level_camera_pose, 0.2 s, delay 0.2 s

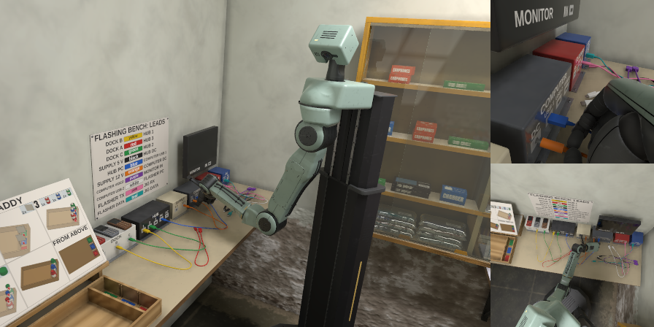R -171 787 1689, -41 87 27, 45 -7 89, 0, tips 21 44 129, 25 62 131, 8 53 82, -13 50 73. Base. Camera 817, 2 31 95, 100 -7 0
R457697672459587527545493589000t500500500i500500500m500500500r500500500 B500500500

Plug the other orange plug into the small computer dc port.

R456697673459587527545493589000t501503498i501495497
